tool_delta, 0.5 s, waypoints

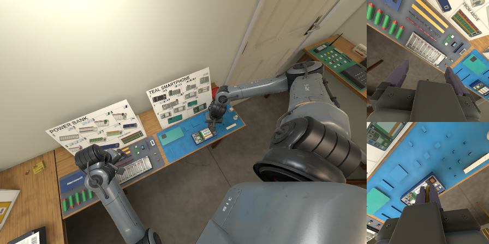R 179 813 345, 0 100 0, 100 0 -5, 13. L -317 680 79, 0 100 0, 62 0 79, 94. Base. Head -52 66. Camera 901, 0 91 41, 100 0 0

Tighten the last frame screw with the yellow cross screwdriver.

R500500497500500499496 L500500500 B500500500
